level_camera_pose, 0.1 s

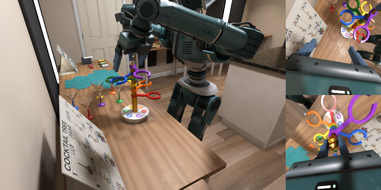R -64 201 823, 0 100 1, -6 1 -100, 29. L -54 162 562, -33 87 37, 75 0 66, 100. Base. Camera 566, -1 46 89, 100 2 0
R484550456500600501494501400029 L487541390467587537575500566100 B500500500

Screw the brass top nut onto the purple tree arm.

R485553456500600501493501400000
